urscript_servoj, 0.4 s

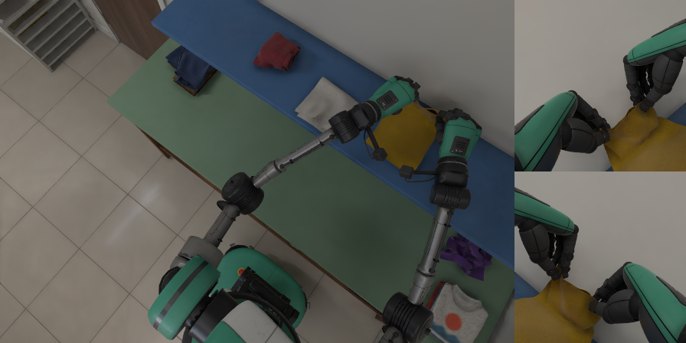R joints 79 14 -37 64 34 -35 13, 766 -49 521, 73 30 -61, 56 23 79, 0, tips 19 40 125, 20 53 126, 4 48 126, -12 45 121, -28 49 109. L joints 78 10 -34 64 31 -36 11, 766 41 523, 74 -29 -60, -56 23 -80, 0, tips 15 -38 125, 23 -50 126, 4 -47 126, -12 -47 122, -28 -49 110. Torso joints 303. Base. Camera 208 121 1219, 21 17 -96, 61 -80 0
servoj([1.3807, 0.2374, -0.6529, 1.1217, 0.5924, -0.6127, 0.2226]) # right
rq_move(255) # right
set_thumb([0.019, 0.040, 0.125]) # right
set_index([0.020, 0.053, 0.126]) # right
set_middle([0.004, 0.048, 0.126]) # right
set_ring([-0.012, 0.045, 0.121]) # right
set_little([-0.028, 0.049, 0.109]) # right
servoj([1.3577, 0.1829, -0.5876, 1.1166, 0.5331, -0.6266, 0.1939]) # left
rq_move(255) # left
set_thumb([0.015, -0.038, 0.125]) # left
set_index([0.023, -0.050, 0.126]) # left
set_middle([0.004, -0.047, 0.126]) # left
set_ring([-0.012, -0.047, 0.122]) # left
set_little([-0.028, -0.049, 0.110]) # left
set_torso([0.303])
set_base([0.000, 0.000, 0.0000])

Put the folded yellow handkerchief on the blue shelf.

servoj([1.2728, 0.3033, -0.6356, 1.3419, 0.4967, -0.6780, 0.3353]) # right
set_thumb([0.017, 0.060, 0.117]) # right
set_index([0.020, 0.039, 0.121]) # right
set_middle([0.005, 0.042, 0.123]) # right
servoj([1.2385, 0.2372, -0.5637, 1.3367, 0.4592, -0.6895, 0.2740]) # left
set_thumb([0.017, -0.060, 0.117]) # left
set_index([0.020, -0.038, 0.121]) # left
set_middle([0.005, -0.041, 0.123]) # left
